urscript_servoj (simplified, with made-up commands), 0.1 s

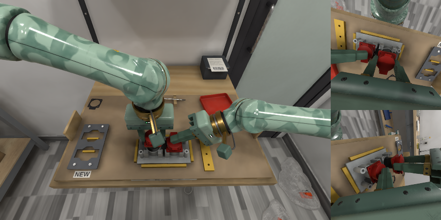R joints 76 51 -92 123 107 -34 61, 375 -30 97, -1 83 -55, -1 55 83, 0. L joints 115 17 -112 116 120 -80 118, 374 36 113, 1 0 -100, -1 100 0, 44. Torso joints 318. Base. Head 0 50. Camera 150 0 500, 64 0 -77, 0 -100 0
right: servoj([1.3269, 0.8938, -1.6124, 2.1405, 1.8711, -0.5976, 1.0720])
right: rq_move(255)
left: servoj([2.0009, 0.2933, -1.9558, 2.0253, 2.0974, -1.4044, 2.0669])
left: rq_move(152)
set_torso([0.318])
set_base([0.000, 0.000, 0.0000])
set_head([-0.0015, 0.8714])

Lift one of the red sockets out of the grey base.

right: servoj([1.3255, 0.8754, -1.6318, 2.1214, 1.8407, -0.6051, 1.0947])
left: servoj([2.0374, 0.3030, -1.9382, 2.0240, 2.1538, -1.4261, 2.0519])
left: rq_move(176)
